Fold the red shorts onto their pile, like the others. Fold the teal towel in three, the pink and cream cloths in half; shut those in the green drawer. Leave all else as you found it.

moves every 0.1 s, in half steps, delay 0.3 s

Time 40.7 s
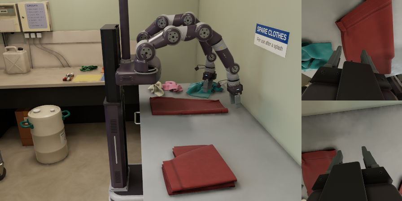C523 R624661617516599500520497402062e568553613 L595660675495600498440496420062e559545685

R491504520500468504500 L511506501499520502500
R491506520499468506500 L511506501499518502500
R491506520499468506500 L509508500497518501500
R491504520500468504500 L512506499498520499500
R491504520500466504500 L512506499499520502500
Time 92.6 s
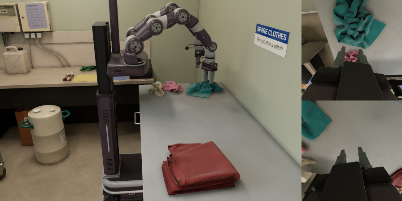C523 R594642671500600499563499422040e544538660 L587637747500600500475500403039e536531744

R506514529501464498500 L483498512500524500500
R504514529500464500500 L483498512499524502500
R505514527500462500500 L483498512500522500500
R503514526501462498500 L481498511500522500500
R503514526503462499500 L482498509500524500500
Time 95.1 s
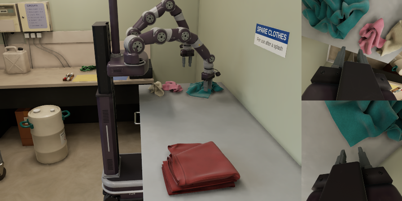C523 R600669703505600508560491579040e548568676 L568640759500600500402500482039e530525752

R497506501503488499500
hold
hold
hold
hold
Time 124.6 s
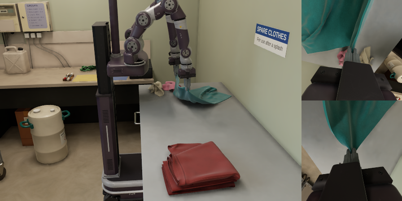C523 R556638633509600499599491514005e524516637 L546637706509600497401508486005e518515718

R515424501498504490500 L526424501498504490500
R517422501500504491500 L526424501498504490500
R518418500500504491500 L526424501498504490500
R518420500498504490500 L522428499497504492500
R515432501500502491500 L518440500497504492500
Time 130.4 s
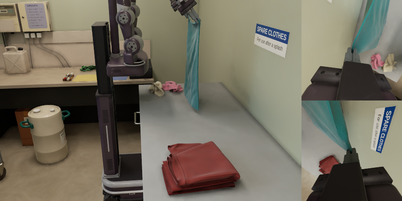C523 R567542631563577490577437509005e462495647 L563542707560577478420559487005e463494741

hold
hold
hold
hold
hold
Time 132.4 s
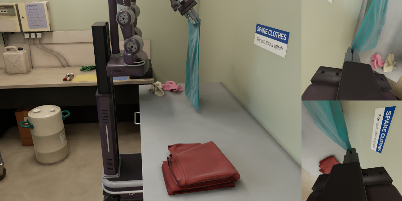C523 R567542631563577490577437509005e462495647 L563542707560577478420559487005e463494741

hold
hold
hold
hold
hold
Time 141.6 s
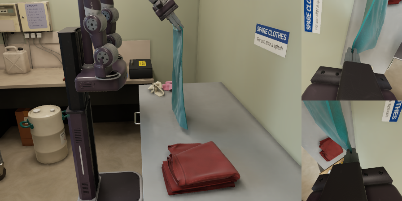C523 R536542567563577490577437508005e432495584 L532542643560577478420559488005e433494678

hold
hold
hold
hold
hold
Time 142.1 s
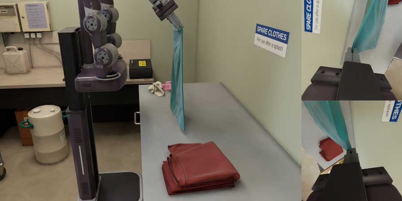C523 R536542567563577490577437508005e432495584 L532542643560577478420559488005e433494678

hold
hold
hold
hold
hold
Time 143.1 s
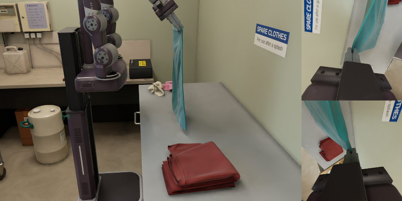C523 R536542567563577490577437508005e432495584 L532542643560577478420559488005e433494678

hold
hold
hold
hold
hold
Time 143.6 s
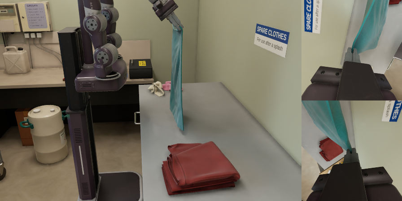C523 R536542567563577490577437508005e432495584 L532542643560577478420559488005e433494678

hold
hold
hold
hold
hold
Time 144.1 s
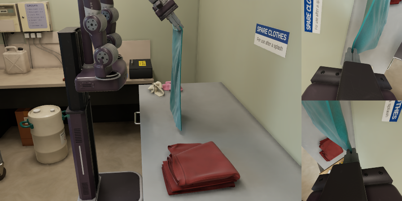C523 R536542567563577490577437508005e432495584 L532542643560577478420559488005e433494678

hold
hold
hold
hold
hold
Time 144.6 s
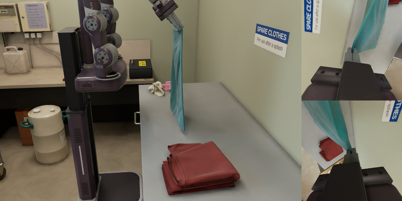C523 R536542567563577490577437508005e432495584 L532542643560577478420559488005e433494678

hold
hold
hold
hold
hold
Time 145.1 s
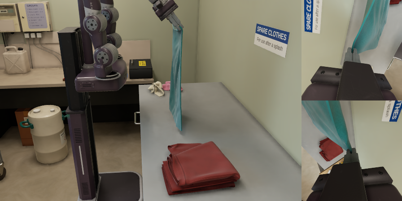C523 R536542567563577490577437508005e432495584 L532542643560577478420559488005e433494678

hold
hold
hold
hold
hold
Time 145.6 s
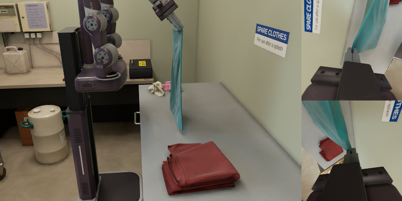C523 R536542567563577490577437508005e432495584 L532542643560577478420559488005e433494678

hold
hold
hold
hold
hold
hold
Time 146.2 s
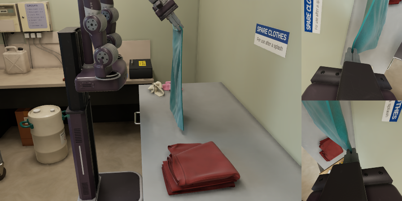C523 R536542567563577490577437508005e432495584 L532542643560577478420559488005e433494678

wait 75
R491502500500500500500 L491502500
R479504501499500502500 L480504500499500502500
R467508500498500504500 L467506500498500504500
R460510501498500504500 L458510500497502505500
R455512501498500504500 L453512500499502506500
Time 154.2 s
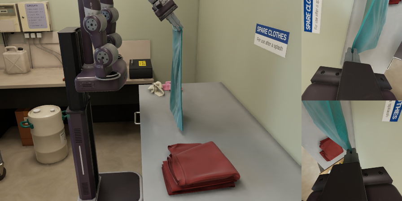C523 R535543567563577489578438509005e430496584 L531543643560577478420559487005e431494678

R455512501499500506500 L456512499499502506500
R458512500499500506500 L456512499497500505500
R461512499497500505500 L459512498497500505500
R467510500 L467510500499502506500
R476508500500502504500 L476506500
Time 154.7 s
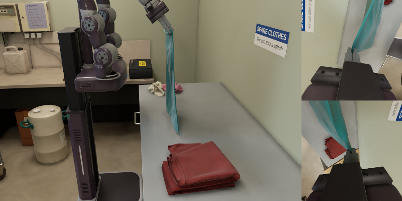C523 R523546567560579489580441509005e421498586 L519546642556579476417555487005e423496682

R488504501
L497500501499500502500
hold
hold
L500500500
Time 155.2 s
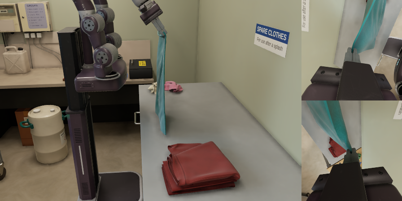C523 R518548567557581488582443509005e417499587 L514548642554581475416552487005e420497684

R500498500
L501500498
hold
hold
hold
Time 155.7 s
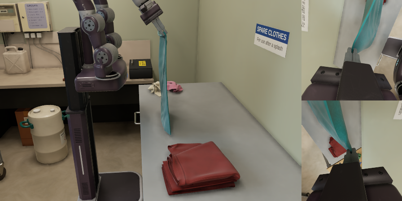C523 R518548567557581488582443509005e417499587 L514548642553581475415552487005e420497684

hold
hold
hold
hold
hold
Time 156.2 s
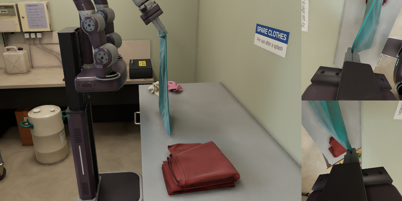C523 R518548567557581488582443509005e417499587 L514548642553581475415552487005e420497684

hold
hold
hold
hold
hold
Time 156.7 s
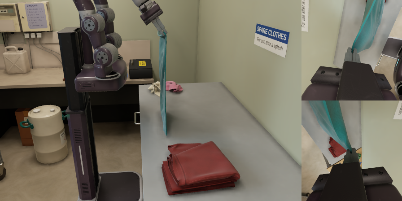C523 R518548567557581488582443509005e417499587 L514548642553581475415552487005e420497684

hold
hold
hold
hold
R513506501 L513506501
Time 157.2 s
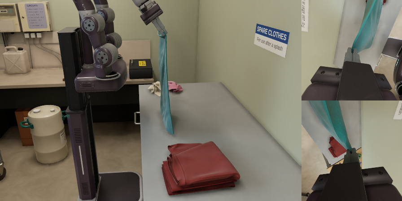C523 R518548567557581488582443509005e417499587 L514548642553581475415552487005e420497684

R528512502500498500500 L528512502503498499500
R544522501503498499500 L544522501505498498500
R555530501 L555530501
R558534503 L558534503504498497500
R557534505502498496500 L557534505
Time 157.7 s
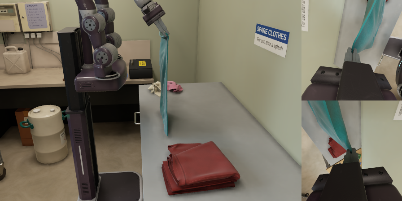C523 R523550567557581489582443509005e423497585 L519550642554581477416553488005e425495681

R554536503503498495500 L555536506502498496500
R552536502 L553538505503498495500
R551538504502500496500 L551538504504498495500
R551540504 L551538504
R551540504502498496500 L551540504502500496500
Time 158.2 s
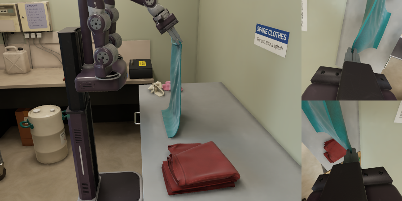C523 R538560568558581491581442509005e439494582 L534561643556581480417554488005e440494675

R551540504 L550542506503500495500
R547542502502500496500 L548542505
R547542504502500496500 L547542504502498496500
R547542504 L547542504
R545542503 L547542504504498497500
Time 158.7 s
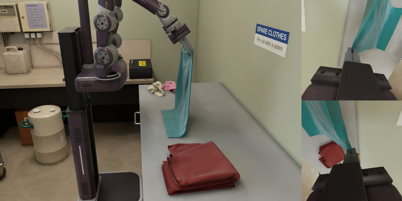C523 R554573569560580492580441508005e456495580 L550573644558580482418557489005e455496671

R545542503502500496500 L545544503
R545544503 L545544503502500496500
R545544503502498496500 L544544505
R545542503 L544544505502498496500
R545544503 L547544504
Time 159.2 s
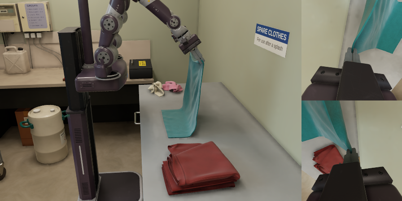C523 R566584569560580493580440508005e473500579 L562584644559580484419558489005e471501668

R545544503 L547544504502500496500
R545544503502500496500 L544544505
R545542503 L544544505
R545542503 L545544503501498498500
R545542503 L545544503502498496500
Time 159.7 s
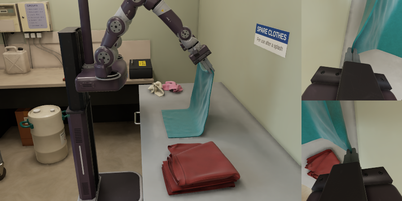C523 R579597570561579494579439508005e489508578 L575597645560579486420559490005e485510666

R545544503 L545544503
R545544503500500496500 L544544505
R543544503 L544542505502500496500
R543544503502500496500 L544544505
R546544502 L545544503
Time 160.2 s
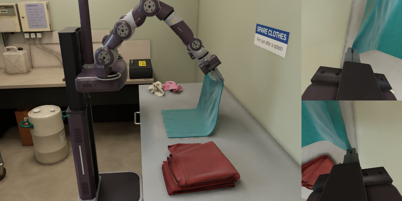C523 R592610571562579495579439507005e502519577 L588610646560579487420560490005e498522664

R543542503 L543542503501498498500
R534534503 L534534503
R523522502 L523524502
R511508501 L510510502501500498500
hold
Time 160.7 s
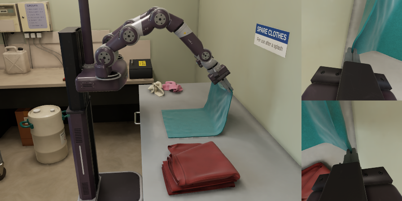C523 R603622572562578495578438507005e513533577 L600622647561578488421560490005e508536664

R497496501
hold
hold
hold
hold
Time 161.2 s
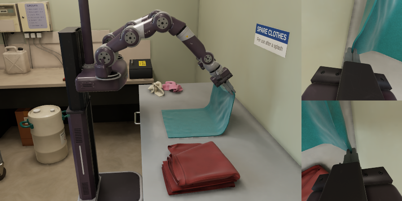C523 R605623572563578495578438507005e514535577 L601623647562578488421561490005e509538663

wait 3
L496498503
hold
R505502503501500498500 L505502503
R521510503 L521510503501500498500
R539522503 L539522503
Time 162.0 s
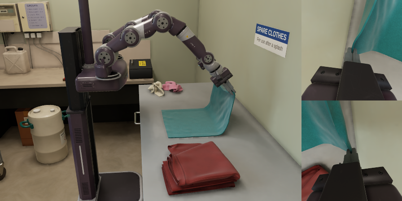C523 R605623572562578495578438507005e514535577 L601623647562578488421561490005e509538664

R549532503 L549532503
R547538502500498496500 L548538505
R539538503 L538540504
R528538502 L527538504500500496500
R517536501 L517538501
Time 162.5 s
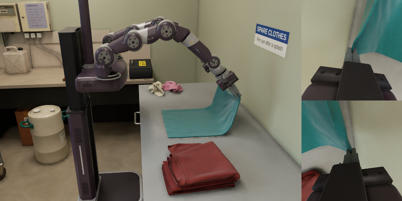C523 R615631572563578496578438507005e520548577 L611631647561578489421561491005e515552664

R506538501 L506540501
R497542501502500501500 L496540500502500501500
R482544500502500505500 L482542500503500504500
R466542497501500507500 L467542500501500507500
R457540497500502509500 L456542499501500512500
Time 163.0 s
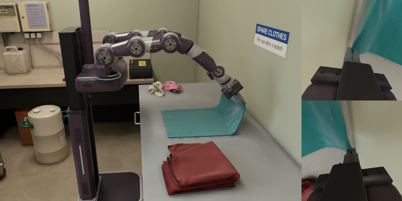C523 R620643573562578497578438507005e523561577 L615643648561578490421561491005e517567664

R456540499500500513500 L454540498500500513500
R455542501499500515500 L456544499502500514500
R456542499500500518500 L456544499503500517500
R456542499500500518500 L456542499503500517500
R456540499500500518500 L454538498501500516500
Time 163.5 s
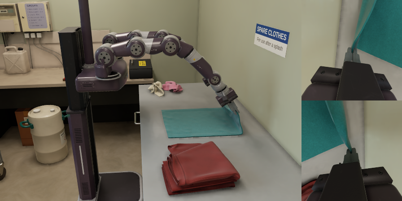C523 R610654572555584497584446507005e523563577 L606654647554584490416553492005e517568663

R453538500500500518500 L453538500501500516500
R452536499500500518500 L452538499503500517500
R453538498500500518500 L453538498502500519500
R453538498502500519500 L453536498502500519500
R452536499501500521500 L452536499504500520500
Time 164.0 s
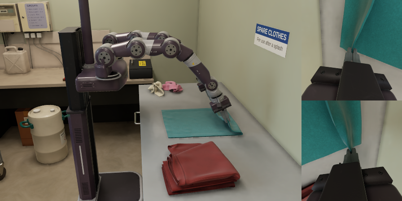C523 R598667571539592497592461507005e524566576 L593667646539592493408538493005e517570661

R450536499501502521500 L449536500503500521500
R448530498501502521500 L447532500504500520500
R445524499501500521500 L447526500502500519500
R450520499500500518500 L450518499503500517500
R459512498500500513500 L459510498503500512500
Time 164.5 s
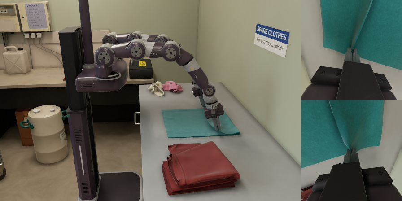C523 R586676570524597498597476505005e524570575 L582676646523597495403523494005e517574659

R471506500 L473506501501500507500
L487502500
R496498503499500502500
hold
hold
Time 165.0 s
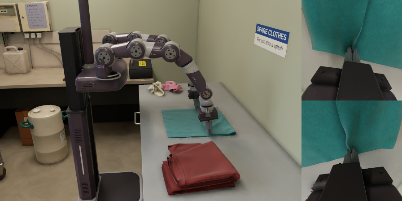C523 R578679570515599499599485506005e524570574 L574679645514599497401514494005e516574658

R499496497 L498498508
R498496495 L498498514
R498498495 L497498516
R498498495 L495498515
L495498511
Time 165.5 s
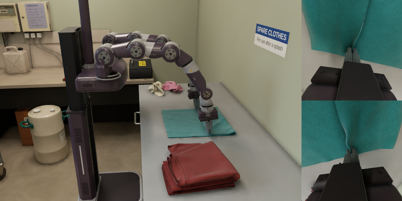C523 R578679569514599498599486506005e524570574 L574679647514599497401514494005e517574659

hold
hold
hold
R498496499500500500536 L498496504500500500535
hold
R496496498 L498496504
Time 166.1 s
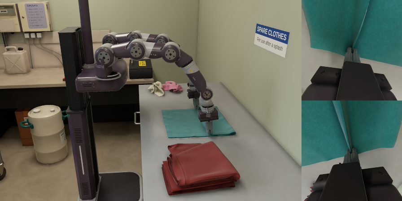C523 R578679569514599499599486506005e524570574 L573679648514599496401513494005e517573660

hold
hold
hold
hold
hold
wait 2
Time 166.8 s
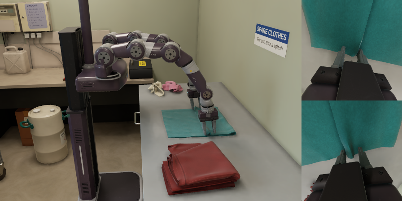C523 R578679568514599499599486506041e523570573 L573679649514599496401513494040e517573660

R497496501
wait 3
R496480503 L496480503
R493460501 L493460501
R484442501 L484444501502500501500
R473436501501500503500 L473436501503500504500
R456438499502500505500 L456438499504500506500
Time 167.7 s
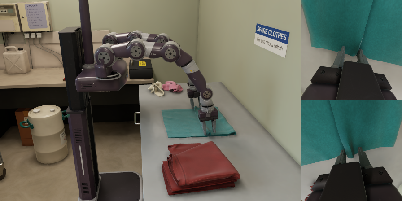C523 R578675569514599499599486506041e523565573 L573675649514599496401514494040e517569660

R444444498503500508500 L442446497506500507500
R444458498503500508500 L441460494504500506500
R454474498 L452474495502500505500
R473488501500500504500 L472488498
L489496499501500503500
